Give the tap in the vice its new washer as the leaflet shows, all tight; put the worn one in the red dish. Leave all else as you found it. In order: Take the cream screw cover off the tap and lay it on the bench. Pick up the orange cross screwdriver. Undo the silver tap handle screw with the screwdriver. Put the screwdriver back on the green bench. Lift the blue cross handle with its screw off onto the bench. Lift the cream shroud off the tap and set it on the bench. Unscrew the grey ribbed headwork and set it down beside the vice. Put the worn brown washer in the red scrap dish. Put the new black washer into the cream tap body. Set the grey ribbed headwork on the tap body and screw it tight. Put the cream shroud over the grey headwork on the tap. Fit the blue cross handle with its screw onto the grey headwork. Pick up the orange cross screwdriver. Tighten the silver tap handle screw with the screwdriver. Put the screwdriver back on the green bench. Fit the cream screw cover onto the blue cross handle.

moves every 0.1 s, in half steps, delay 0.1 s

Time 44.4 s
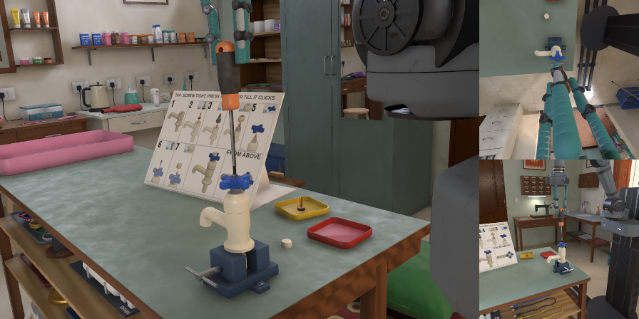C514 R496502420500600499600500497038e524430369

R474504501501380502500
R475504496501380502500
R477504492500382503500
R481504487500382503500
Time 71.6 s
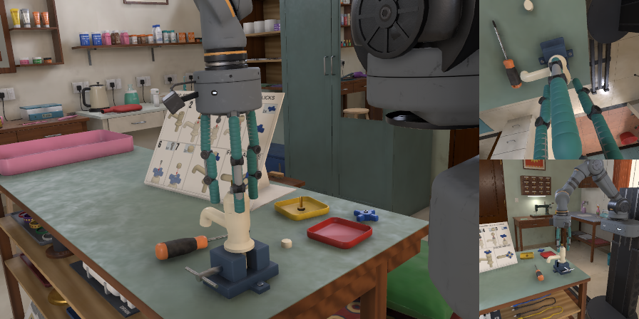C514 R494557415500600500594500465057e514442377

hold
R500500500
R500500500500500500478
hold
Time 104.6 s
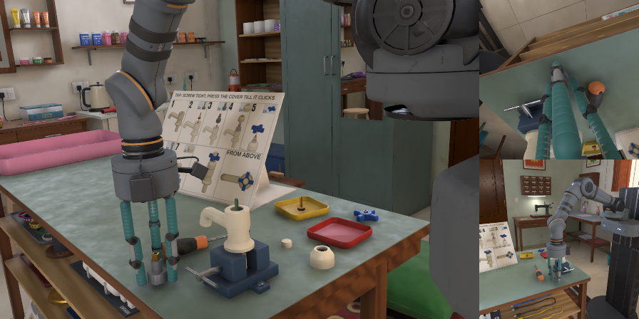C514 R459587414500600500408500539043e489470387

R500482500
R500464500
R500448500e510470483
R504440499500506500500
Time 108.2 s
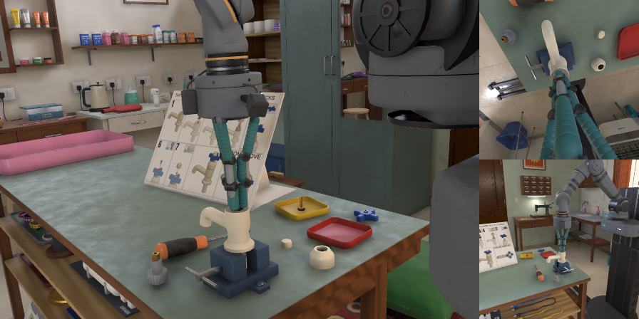C514 R494558414500600500535500594004e514443377

R500486500
R500476500
R505468504
R529474523
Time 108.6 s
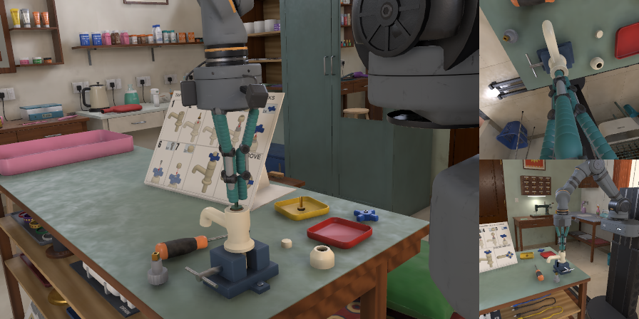C514 R494554414500600500535500594004e514441375

R556492544
R571516555
R572534556
R571544555
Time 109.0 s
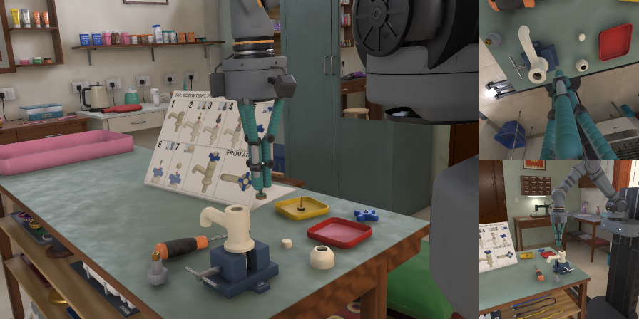C514 R506554424500600500535500594004e520440381

R570546553
R570548553
R571548555
R571546555
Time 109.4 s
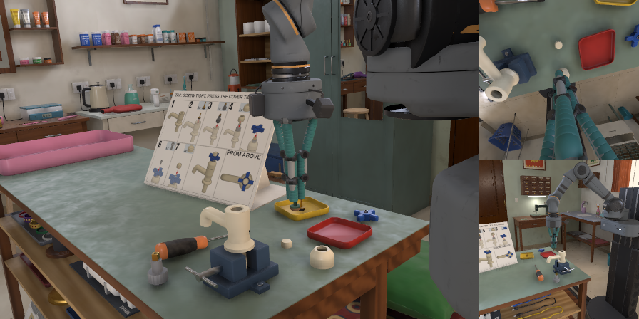C514 R521564436500600500535500594004e528446394

R570546553
R565544550
R561542547
R546540536
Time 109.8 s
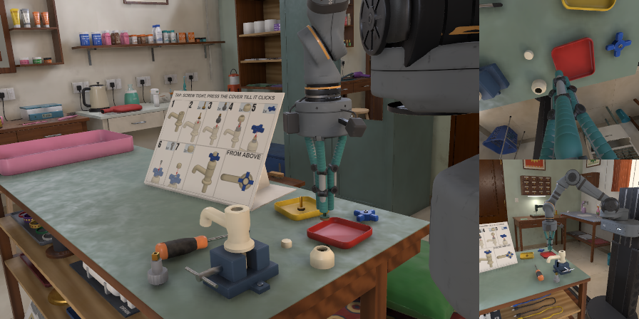C514 R536574447500600500535500594004e537455407

R531538522
R515522511
hold
R500500500500500500500
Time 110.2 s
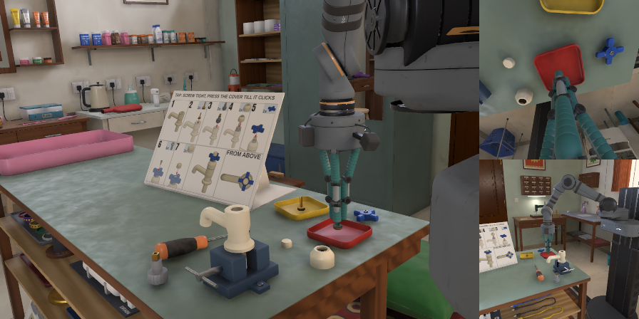C514 R542581452500600500535500594004e542461414

R499500498
hold
R500502500
R504514502
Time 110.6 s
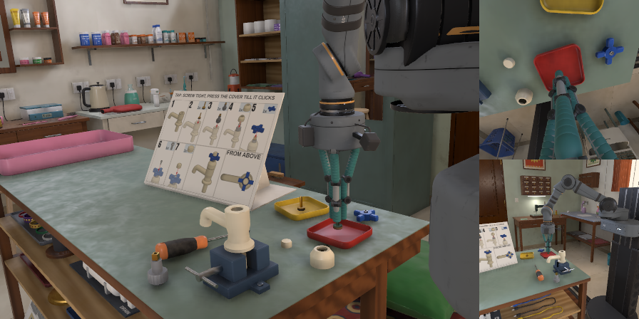C514 R542581451500600500535500594004e542461414

R508524504e503522505
R507518503
hold
R500500500
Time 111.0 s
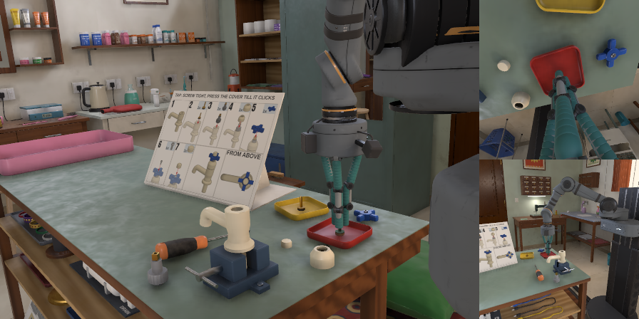C514 R543584452500600500535500594004e543464415

hold
hold
hold
R500498500500500500526
hold
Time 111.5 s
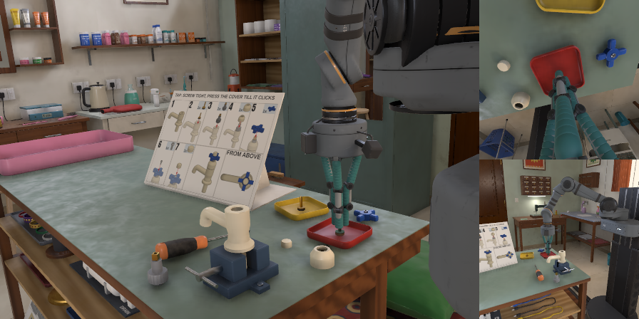C514 R543584452500600500535500594004e543464415

hold
hold
hold
hold
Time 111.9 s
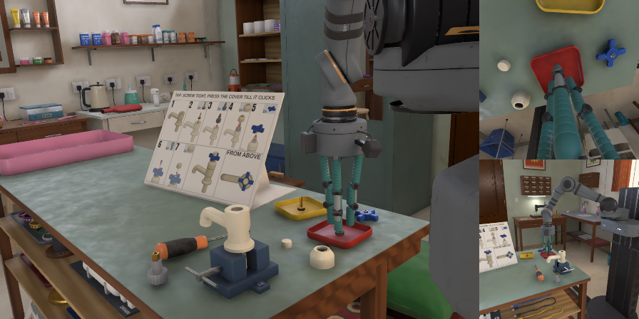C514 R543584452500600500535500594031e543464415

hold
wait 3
R500488500
R500468500
R494462516
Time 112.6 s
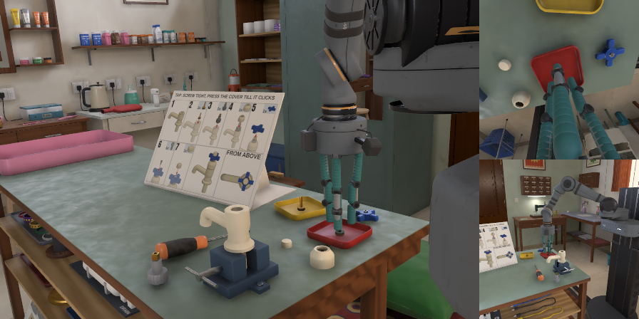C514 R543582452500600500535500594032e543463415

R483470544
R471484570
R466492586
R465496589
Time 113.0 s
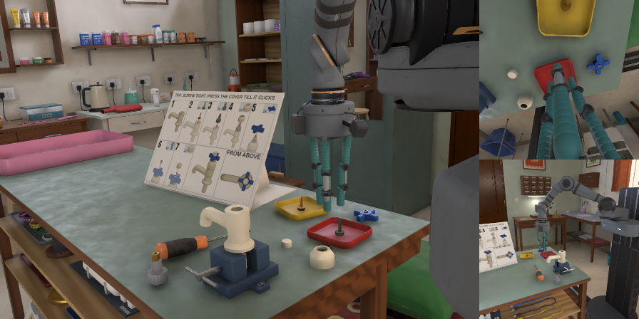C514 R539576463500600500535500594032e541463417

R465496589
R467498585
R471498577
R476504559
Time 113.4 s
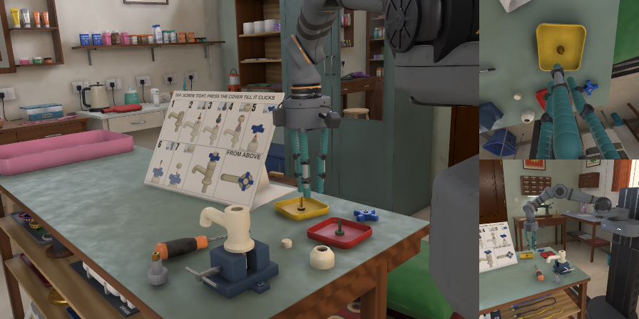C514 R532575481501600499535501594032e540475428

R483514539
R491516521
R497510512
R499502506
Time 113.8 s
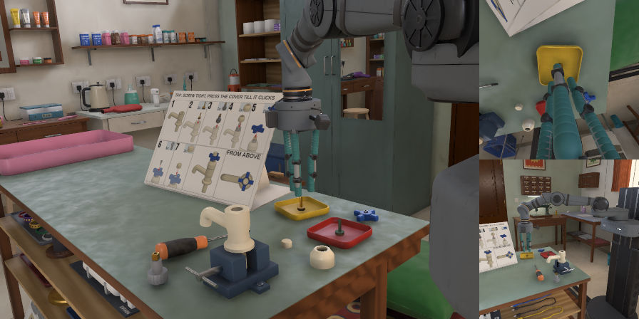C514 R529578488500600499535501594032e540486433

hold
hold
R500516503500500500484
R502530506
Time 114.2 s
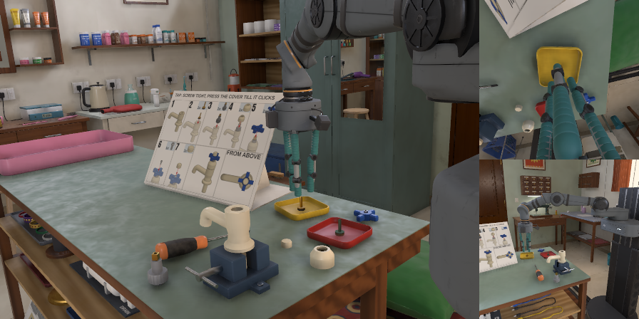C514 R529578489500600500535500594032e541487434

R502532506
R501524504
R498514501
hold
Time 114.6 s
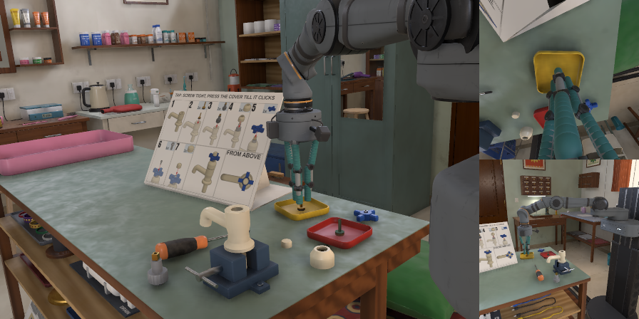C514 R529584489500600499535501594016e541493435

hold
hold
R500500500500500500484
hold
hold
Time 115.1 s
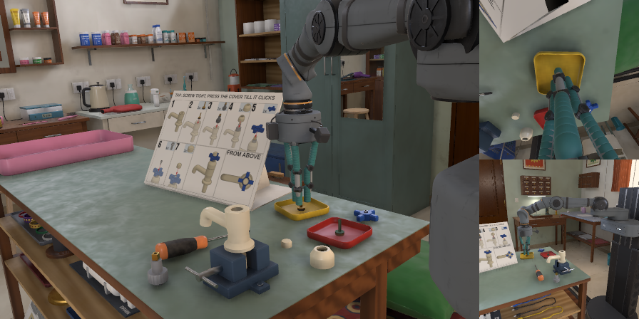C514 R529584490500600500535500594015e541493435

hold
hold
hold
hold
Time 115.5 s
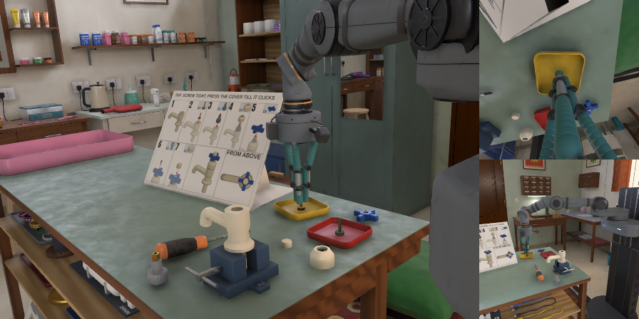C514 R529584490500600500535500594005e541494435

hold
R500498500
R500492500
R500486500
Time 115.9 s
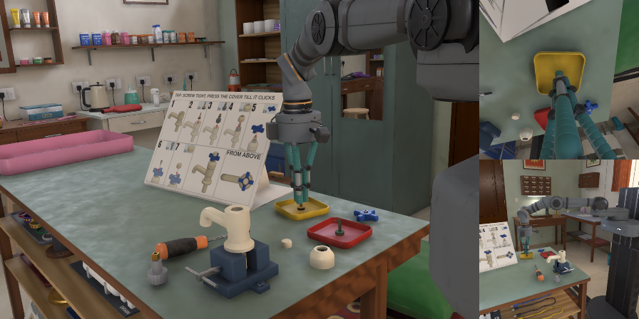C514 R529584490500600500535500594004e541493435

R500476500
R498468494
R484464464
R470464430
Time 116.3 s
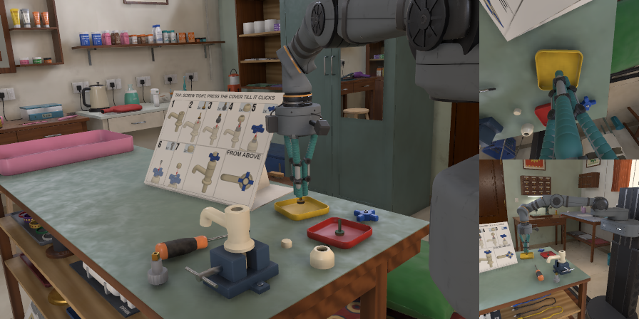C514 R528579489500600500535500594004e541489434

R457460408e448408431
R455458399e451416424
R455460399
R457460403
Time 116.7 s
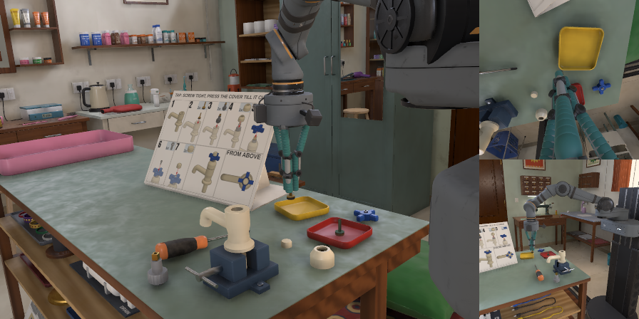C514 R520571472499600501535499594004e532469421

R457460403
R455460402
R455460402
R455458402
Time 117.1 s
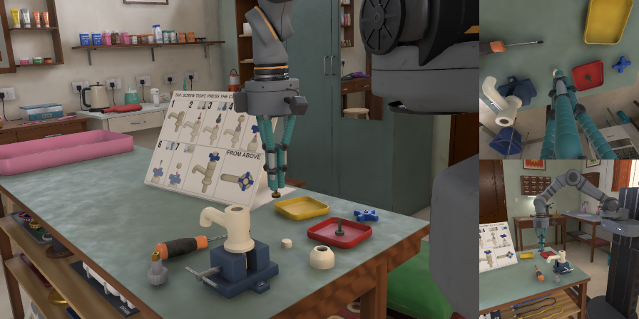C514 R511562451499600501535499594004e525454404

R456460404
R456460404
R458464410
R461470417499500498500
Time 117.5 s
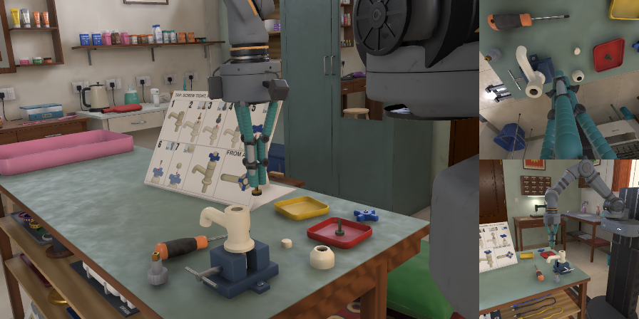C514 R501553430500600501535500594004e519443387

R471484435
R479498456
R489504478
hold
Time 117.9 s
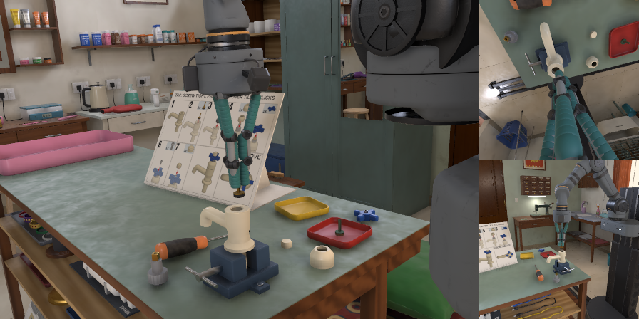C514 R495550415500600501535499594004e516438375

hold
hold
hold
R498504501
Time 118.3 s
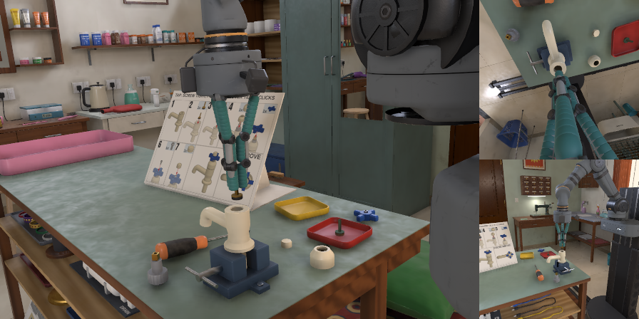C514 R494550414500600500535500594004e516438375

R498508501
R498512501
R500512500
R500512500
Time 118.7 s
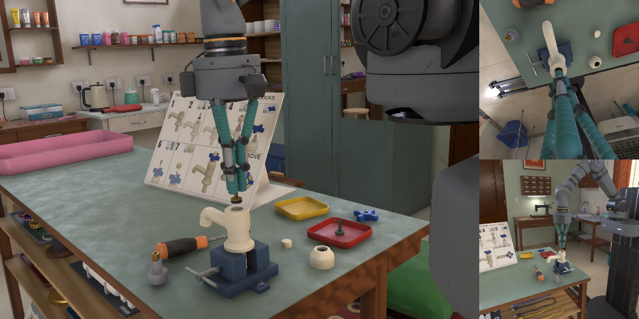C514 R494552415500600500535500594004e515439376

R500510500
R500510500
R500512500
R500512500
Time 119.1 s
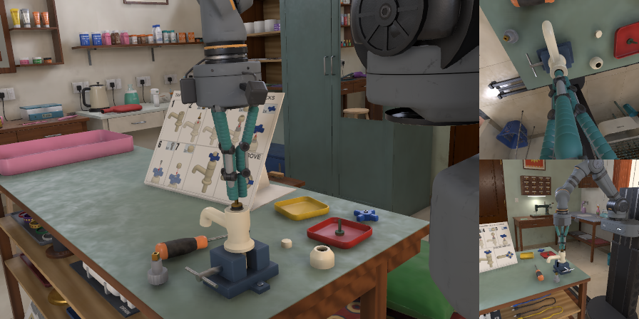C514 R494554415500600500535500594004e515440377

R500510500
R500510500
R500512500
R500512500
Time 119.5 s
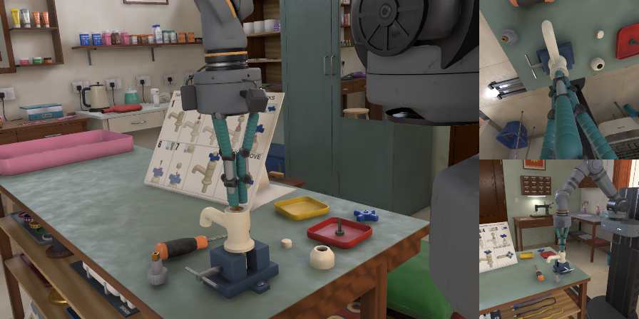C514 R494557415500600500535500594004e514441378

R500510500
R500506500
R500500500
hold
